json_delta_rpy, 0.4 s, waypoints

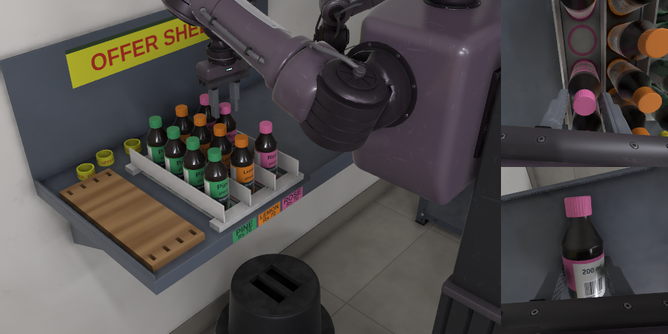R 477 -291 27, 0 0 -100, -99 11 0, 48. L 547 10 131, 0 0 -100, 15 99 0, 42. Base. Camera -314 784 743, 59 -58 -56, -71 -70 -2

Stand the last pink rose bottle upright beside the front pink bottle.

{"right": {"position": {"x": 0.0, "y": 0.1, "z": 5.8}, "rotation": {"roll": 0.1, "pitch": 0.1, "yaw": 0.3}, "grip": 0.38}, "left": {"position": {"x": 0.4, "y": -0.6, "z": 8.8}, "rotation": {"roll": 0.1, "pitch": 0.1, "yaw": 0.0}}, "base": {"forward": 0.1, "left": -0.2, "turn_left": 0.0}}
